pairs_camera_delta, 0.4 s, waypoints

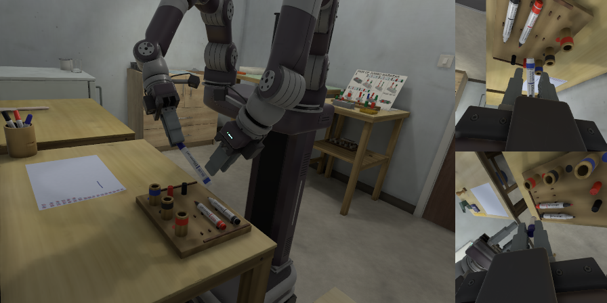R -118 -28 664, 34 92 -20, -34 31 89, 13. L -22 32 627, -52 65 56, -62 16 -77, 28. Base. Camera 1155, 10 -93 -35

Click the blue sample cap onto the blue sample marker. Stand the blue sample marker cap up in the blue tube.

R: position x=-23 y=-15 z=-1 rotation rx=+5.8 ry=-19.8 rz=+16.1 grip=-13 | L: position x=+6 y=+56 z=+15 rotation rx=-10.5 ry=+15.6 rz=-8.5 | base forward=+0 left=+0 turn_left=+0.0
